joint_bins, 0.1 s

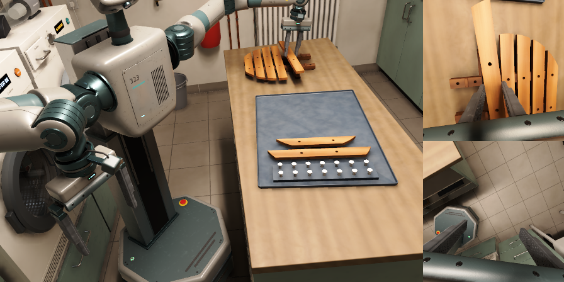R joints -4 113 17 124 -65 87 -143, 403 -450 243, 0 0 -100, 0 -100 0, 128. L joints 80 104 -81 84 -84 97 -73, 281 783 91, -11 -10 -99, -79 -59 15, 39. Torso joints 670. Base. Camera 901 -672 791, -51 62 -60, 82 56 -12

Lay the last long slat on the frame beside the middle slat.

128 128 128 128 128 128 128 255 128 128 123 123 128 124 123 50 128 128 128 128
